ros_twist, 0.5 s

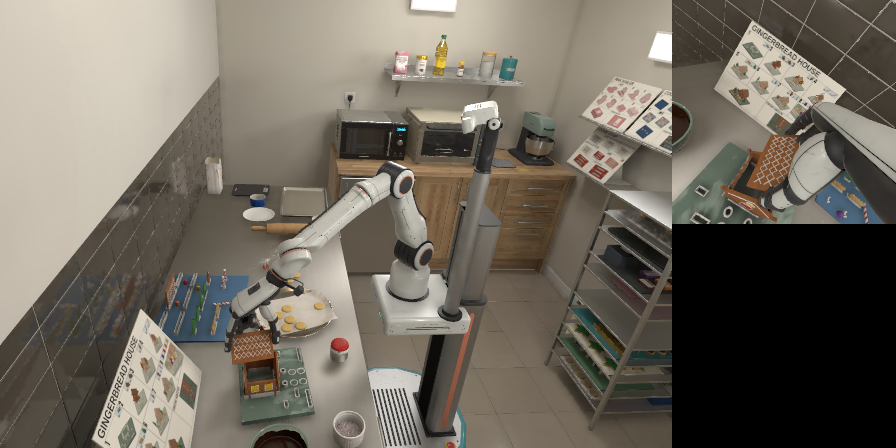R 637 383 183, -3 11 -99, 98 20 0, 79, tips 21 -1 177, 21 137 179, 9 64 89, -14 61 80, -31 59 73. Base. Camera 558 1387 1100, -12 -88 -46, -99 11 6

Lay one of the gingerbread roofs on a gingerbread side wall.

twist: {linear: {x: -0.047, y: 0.056, z: -0.092}, angular: {x: 0.06, y: 0.02, z: -0.11}}
gripper: {position: 0.064}
thumb: {thumb_x: 0.000, thumb_y: 0.000, thumb_z: 0.000}
index: {index_x: 0.000, index_y: 0.000, index_z: 0.000}
middle: {middle_x: 0.000, middle_y: 0.000, middle_z: 0.000}
ring: {ring_x: 0.000, ring_y: 0.000, ring_z: 0.000}
little: {little_x: 0.000, little_y: 0.000, little_z: 0.000}
cmd_vel: {linear: {x: 0.000, y: 0.000}, angular: {z: 0.000}}
